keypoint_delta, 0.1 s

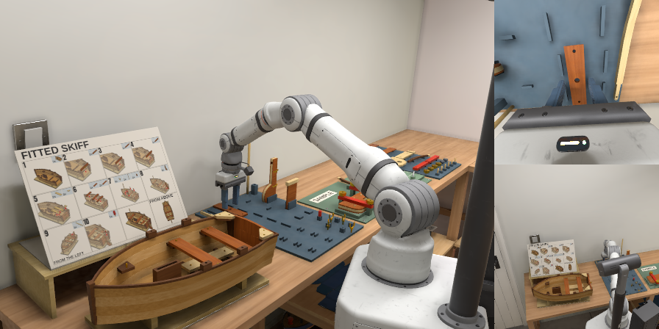R -37 659 1603, 0 100 0, -64 0 -77, 45. Camera 698, 1 30 95, 100 -4 0

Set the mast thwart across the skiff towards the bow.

R500508499500500500501500499
